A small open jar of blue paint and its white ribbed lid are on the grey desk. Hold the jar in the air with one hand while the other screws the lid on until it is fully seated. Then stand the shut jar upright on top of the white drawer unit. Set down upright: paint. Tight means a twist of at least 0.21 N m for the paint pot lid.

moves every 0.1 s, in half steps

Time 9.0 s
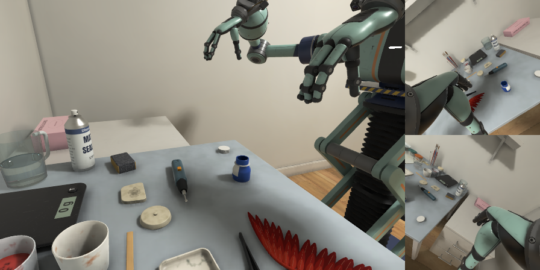C520 R520503464500600500406500465096t515488623i521606624m504606625r487607622e570498539 L557515350499600500594501535096t515512623i521394624m504394625r487393622e631493298

R503500502 L502498501
L503498502
R502498501i501500500r500489501
Ri502500500m501500500r500458494
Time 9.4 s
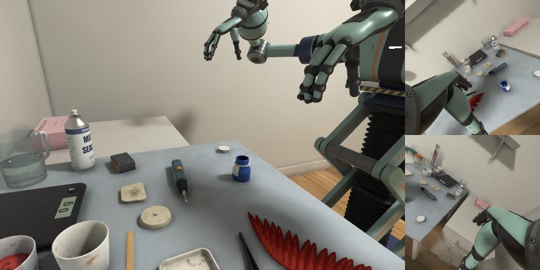C520 R520503464500600500406500465096t515488623i521606624m504606625r487604622e570498539 L557515350499600500594501535096t515512623i521394624m504394625r487393622e631493298

Rm502500500r502436467
Rm502500500r503448447
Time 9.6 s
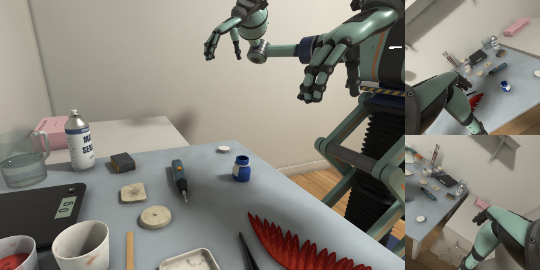C520 R520503464500600500406500465096t515488623i523605624m505606625r488564614e570498539 L557515350499600500594501535096t515512623i521394624m504394625r487393622e631493298

Ri501500500r502477457
Rr501496478
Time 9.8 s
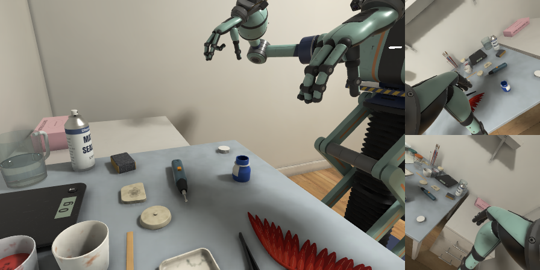C520 R520503464500600500406500465096t515488623i523606624m506606625r490540575e570498539 L557515350499600500594501535096t515512623i521394624m504394625r487393622e631493298

Rr500499493
Rr500500495
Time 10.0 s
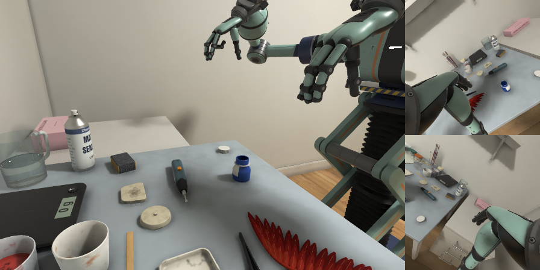C520 R520503464500600500406500465096t515488623i524605624m506606625r490539570e570498539 L557515350499600500594501535096t515512623i521394624m504394625r487393622e631493298

Rr500501496
Li501500500r500511501
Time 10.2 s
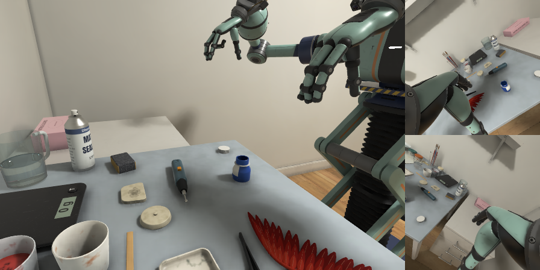C520 R520503464500600500406500465096t515488623i524605624m506606625r490540567e570498539 L557515350499600500594501535096t515512623i521394624m504394625r487393622e631493298

Li502500500m501500500r500542494
Li502500500m502500500r502564467
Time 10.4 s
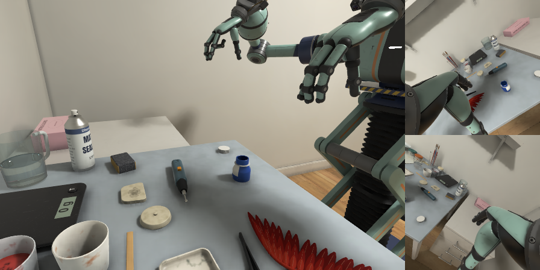C520 R520503464500600500406500465096t515488623i524605624m506606625r490540566e570498539 L557515350499600500594501535096t515512623i522395624m504394625r487409622e631493298

Lr503552448
Lr503525455
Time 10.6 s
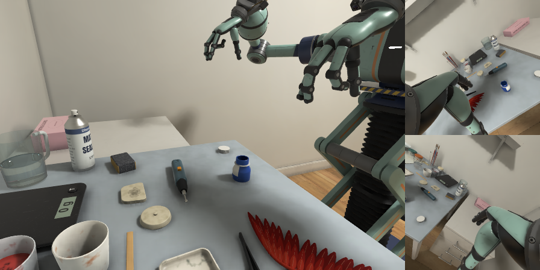C520 R520503464500600500406500465096t515488623i524605624m506606625r490540566e570498539 L557515350499600500594501535096t515512623i523394624m506394625r489457592e631493298

Lr501503475
Lr500500492
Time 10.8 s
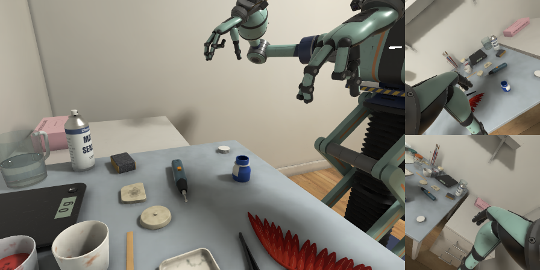C520 R520503464500600500406500465096t515488623i524605624m506606625r490540566e570498539 L557515350499600500594501535096t515512623i523394624m506394625r490461570e631493298

Ri500498501 Li501502501r500499496
R504504500494502499500t500504501i500493501m500496500 L495502511500496500500t500496501i501507501m500504500
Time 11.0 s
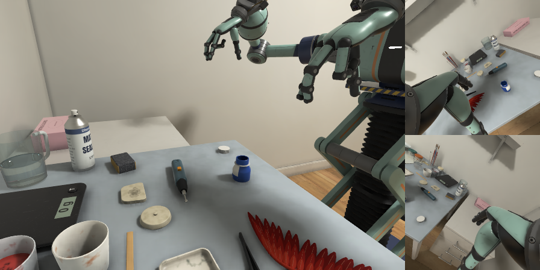C520 R520503464500600500406500465096t515488623i524605624m506606625r490540566e570498539 L557515350499600500594501535096t515512623i523395624m506394625r490460567e631493298

R504514498485504498500t500507501i500490501m500493500 L485510524500492500500t500493501i500510501m500507500
R502526497476506497500t500510501i500489500m500490500 L471518543500486500500t500490501i500511500m500510500
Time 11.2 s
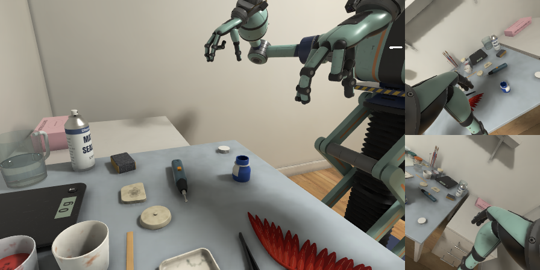C520 R520504463501600495406499466094t515491624i524598626m506603625r490540566e572499541 L555516352499600500593501538094t515509624i524402626m506397625r490460566e628494300

R505532496470508496500t500510501i500490500m500489500 L461524561500482500500t500490501i500510500m500511500
R505536496468510495500t500510500i500496500m500489500 L455530571499478502500t500490500i500510500m500511500
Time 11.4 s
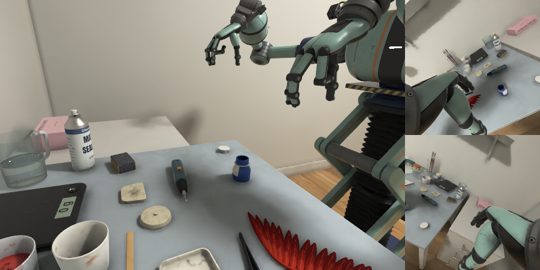C520 R520508462502599484405497469081t515498624i524592625m506596625r490540566e576500545 L551519359500600500590500544081t515502624i524408625m506404625r490460566e621495305

R505536496466510494500t500505500i500496500m500495500 L454530573499476502500t500489500i500505500m500511500e424490568
R506536494466508494500t500504500m500495500 L455530571500478500500t500489500i500504500m500506500e431468571
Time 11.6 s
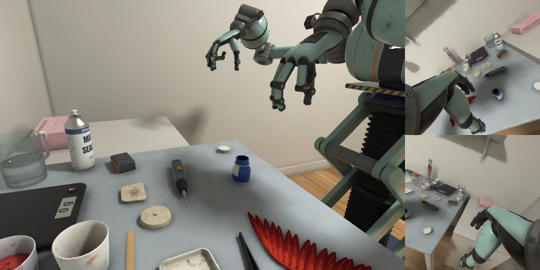C520 R520512461504596472404496473071t515503624i524590626m506590625r490540566e581501549 L545523367500600500585500552069t515496624i524413625m506411625r490460566e612494313

R506534494468508495500i500499500m500499500 L456528569500478500500t500495500i500504500m500505500e437474574
R506536494466510494500t500510500i500496500m500495499r500500499e525504517 L455530571499478502500t500496500m500504500e437490581
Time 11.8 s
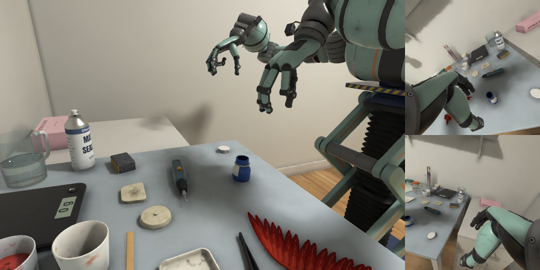C520 R521516460505592461403495476069t515504625i524588625m506589625r490540566e586499553 L540526374500600500581500559061t515490625i524415625m506414625r490460566e606490320

R504538493466510494500t500501500i500499500m500499500r500499500 L453530570499478502500t500491500i500505500m500506500r500500499e443490587
R504538493465508495500t500503500i500498500m500497500r500499500 L453532570500476500500t499500500i500501500m500501500r499500500e448500590
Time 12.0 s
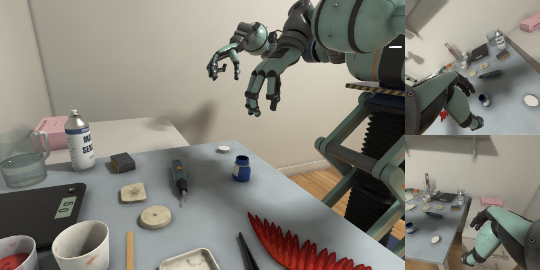C520 R521520458506586449402495481062t515509625i524586625m506587625r490540565e591498556 L535530382501600499575500566056t515488625i524418626m506417625r490460566e599488330

R505534496467508496500t500497500i500501500m500501501r500500501e514500508 L453526570501476503500t500496500i500503500m500503500e452508595
R508538495468510495500 L458532570501478503500t500503500i500499500m501499500r500500501e459518599
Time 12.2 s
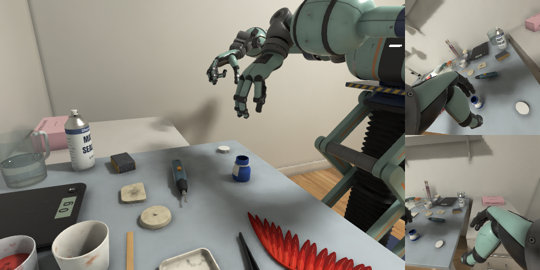C520 R521524457506579439401495484063t515508625i524586625m506586625r490540566e595494558 L529533389500600500569500573054t515487625i524419626m506418625r490460566e594488340

R507538492466510494500e500516500 L456532569499478502500
R504536493465510495500 L456536565500482500500
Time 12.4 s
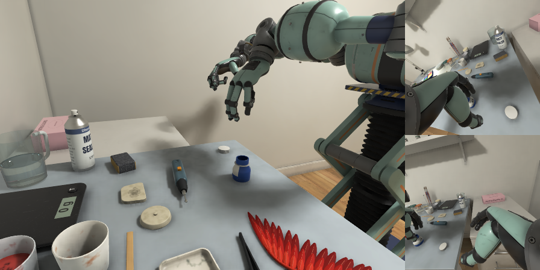C520 R522528456505570429401496489065t515507625i524587625m506587626r490540566e597494559 L524537397500600499562500578054t515487625i524418626m506418625r490460566e590490351

R505536491467510496500 L462550559502486501500
R510540492470508496500 L476560544501492503500
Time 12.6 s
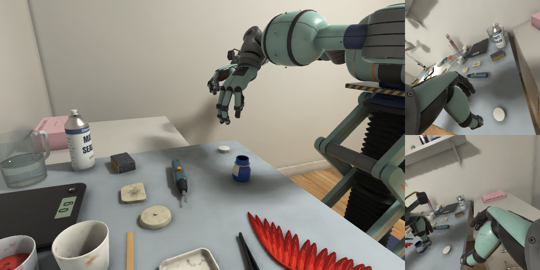C520 R522532455504561421400496493066t515506625i524587625m506587626r490540566e598493560 L519542403501600500558500582055t515488625i524418626m507418625r490460566e588493361

R510534492473508495500 L486554527
R511530493475506494500 L493550515
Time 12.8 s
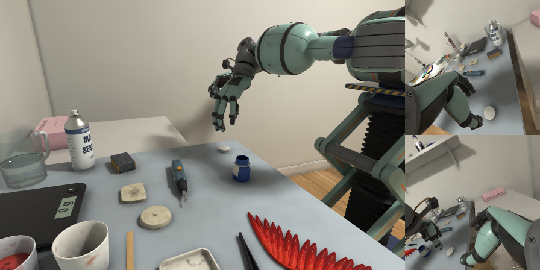C520 R522535454503552415400498495066t515506625i524587625m506587626r490540566e598494560 L517548407500600500557500582055t515488625i524418626m507418625r490460566e588496366

R515526495480506495500 L499542506
R516522500486506496500 L503534502e502538513
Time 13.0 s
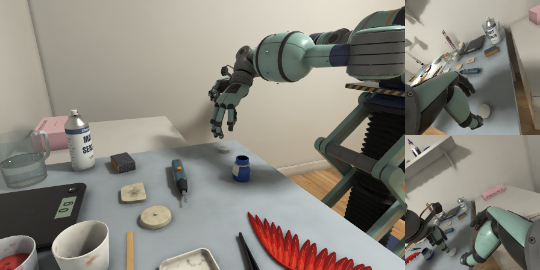C520 R522538453503546411400500497066t515506625i524587625m506587626r490540566e597495559 L516553407500600500557500582055t515488625i524418626m507418625r490460566e588499367

R517516503489504498500 L504522500e500528512
hold
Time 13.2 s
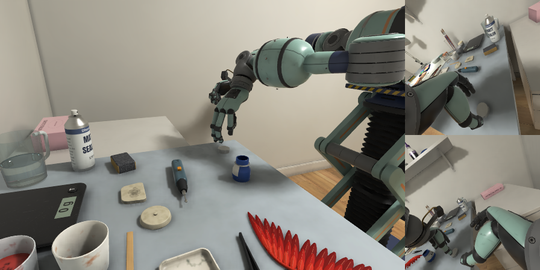C520 R523539452502542409400501498066t515506625i524587625m506587626r490540566e597496559 L516556407500600500557500582055t515488625i524418626m507418625r490460566e588502367

hold
L504498500
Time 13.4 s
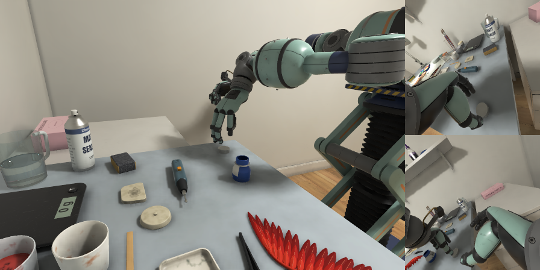C520 R523539452502542409400501499066t515506625i524587625m506587626r490540566e597497559 L516556408500600500557500582055t515488625i524418626m507418625r490460566e588502367

hold
R514504508500500500500
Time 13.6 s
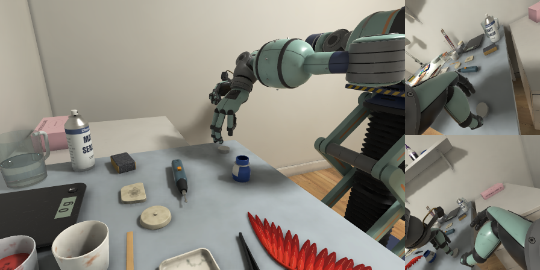C520 R523539452502542409400501499066t515506625i524587625m506587626r490540566e597497559 L516557407500600500557500582055t515488625i524418626m507418625r490460566e588502367

L504498500
L506496501
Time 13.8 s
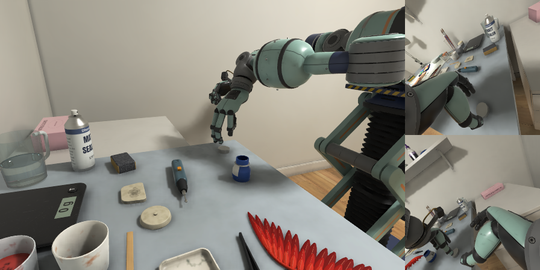C520 R523539452502542409400501498066t515506625i524587625m506587626r490540566e597497559 L516557407500600500557500582055t515488625i524418626m507418625r490460566e588502367

hold
L504498500
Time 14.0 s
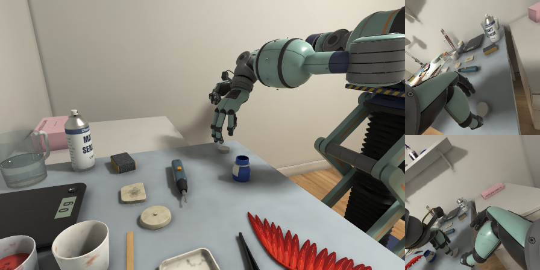C520 R523539452502542409400501498066t515506625i524587625m506587626r490540566e597497559 L517556408500600500557500582055t515488625i524418626m507418625r490460566e588502367

hold
hold
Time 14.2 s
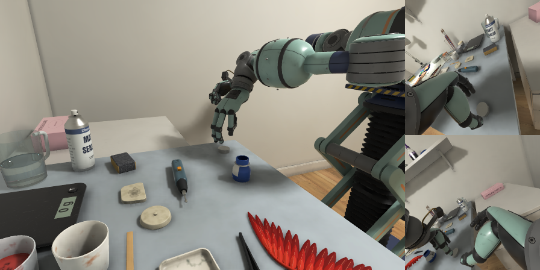C520 R523539452502542409400501498066t515506625i524587625m506587626r490540566e597497559 L517556407500600500557500582055t515488625i524418626m507418625r490460566e588502367

R512506507 L503512502t500498500i500502500m500503500
L502526504t500495500i500505500m500505500
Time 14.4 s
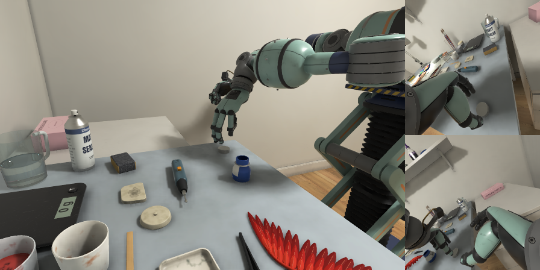C520 R523539452502542409400501498066t515506625i524587625m506587626r490540566e597497559 L517557408500600500557500582055t515488625i524418626m507418625r490460566e588503367

L502532504
L502532501500498500500t500490499i500504500m499504499r500500499
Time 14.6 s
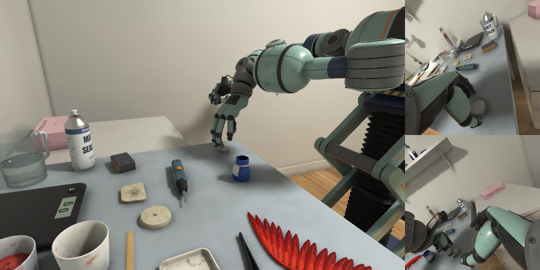C520 R522539452502542409400501498066t515506625i524587625m506587626r490540566e597497559 L517561408500600500557500582048t515484625i524422626m507422625r490460566e588505368

R515504507 L503528499t500500499i500501500m500501500
L504520500t500501500
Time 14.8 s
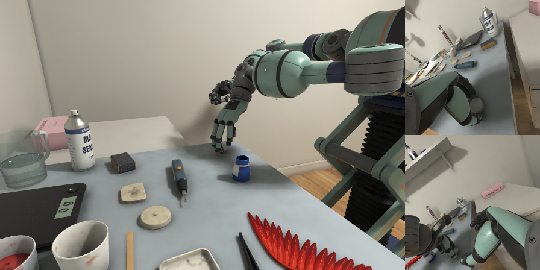C520 R522539452502542409400501498066t515506625i524587625m506587626r490540566e597497559 L516565408500600500556500583042t515480624i524423626m506423625r490460566e588507369

hold
L504502500r500500501
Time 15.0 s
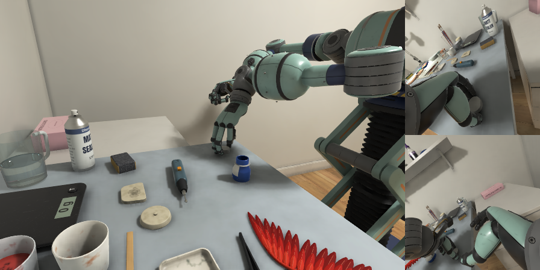C520 R523539452502542409400501498066t515506625i524587625m506587626r490540566e597497559 L517566408500600500556500583045t515483624i524423626m507423625r490460565e588508369

hold
hold
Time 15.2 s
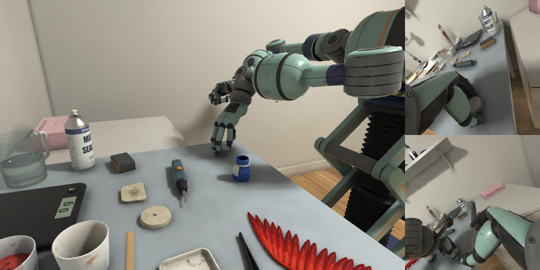C520 R523539452502542409400501498066t515506625i524587625m506587626r490540566e597497559 L517566408500600500556500583046t515483624i524423626m507423625r490460566e588508369

L502500501t500496500i500504500m500504500
Lt500495500i500505500m500505500
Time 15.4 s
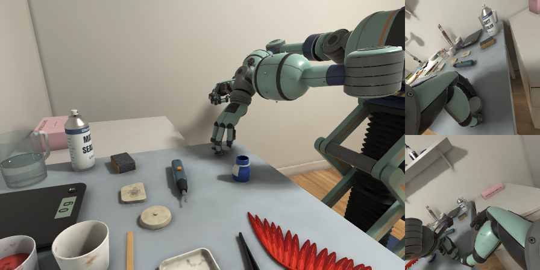C520 R523539452502542409400501498066t515506625i524587625m506587626r490540566e597497559 L516566408500600500556500583045t515483624i524424626m507423625r490460566e588508369

L502500501t500495500i500505500m500505500
Lt500495500i500506500m500505500
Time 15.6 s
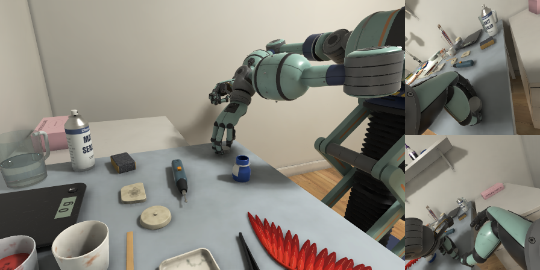C520 R523539452502542409400501498066t515506625i524587625m506587626r490540566e597497559 L516566408500600500556500583038t515481625i524427626m507427625r490460566e588508369

Lt500495500i500506500m500505500
Li500506500m500505500
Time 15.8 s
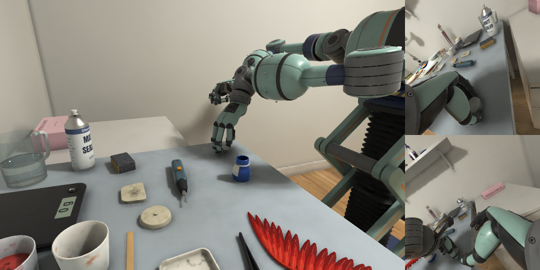C520 R523539452502542409400501498066t515506625i524587625m506587626r490540566e597497559 L516566408500600500556500583034t515479625i524431626m507430625r490460566e588508369

Lt500494500i500506500m500505500
Lt501498500i500501500m500501500
